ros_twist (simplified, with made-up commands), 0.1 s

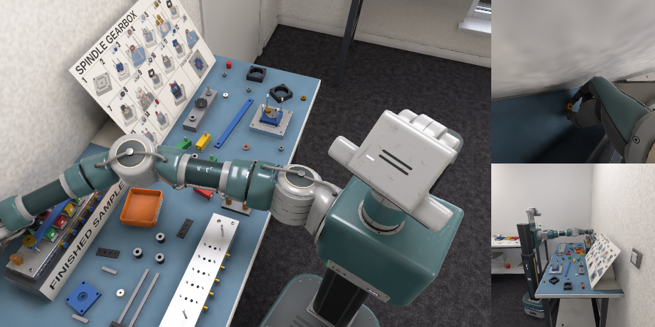R 401 -715 15, -18 11 -98, -49 -87 -1, 3, tips 15 34 124, 15 61 125, 6 44 69, -10 40 61, -21 40 55. Base. Camera 481 7 915, -50 -36 -79, -59 81 0

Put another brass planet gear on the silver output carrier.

twist: {linear: {x: 0.000, y: 0.000, z: 0.000}, angular: {x: 0.00, y: 0.00, z: 0.00}}
gripper: {position: 0.000}
thumb: {thumb_x: 0.000, thumb_y: 0.000, thumb_z: 0.000}
index: {index_x: 0.000, index_y: 0.000, index_z: 0.000}
middle: {middle_x: 0.000, middle_y: 0.000, middle_z: 0.000}
ring: {ring_x: 0.000, ring_y: 0.000, ring_z: 0.000}
little: {little_x: -0.003, little_y: -0.002, little_z: -0.009}
cmd_vel: {linear: {x: 0.000, y: 0.000}, angular: {z: 0.00}}
